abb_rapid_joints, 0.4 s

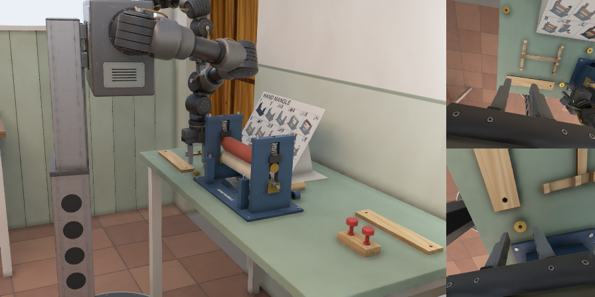R joints 79 -15 -119 96 -65 -13 -77, 332 60 58, 0 0 -100, 99 15 0, 42. L joints 122 50 -119 129 -75 14 -11, 417 331 318, 0 0 -100, 6 -100 0, 35. Torso joints 840. Base. Camera -127 -1584 582, 31 91 -27, 95 -31 3
T_ROB_R: MoveAbsJ [79.2,-15.4,-118.7,96.3,-65.3,-12.9,-76.9], vmax, fine, tool0;
T_ROB_R: g_MoveTo 41.6;
T_ROB_L: MoveAbsJ [122.3,50.2,-118.7,129.2,-75.0,13.7,-11.2], vmax, fine, tool0;
T_ROB_L: g_MoveTo 34.6;
Set_torso [839.6];
Set_base [0.0,0.0,0.0];

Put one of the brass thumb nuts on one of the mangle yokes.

T_ROB_R: MoveAbsJ [76.6,-14.8,-118.7,94.2,-65.6,-14.8,-78.9], vmax, fine, tool0;
T_ROB_L: MoveAbsJ [122.4,50.2,-118.6,129.2,-75.1,13.9,-11.2], vmax, fine, tool0;
Set_base [-0.1,0.0,0.0];
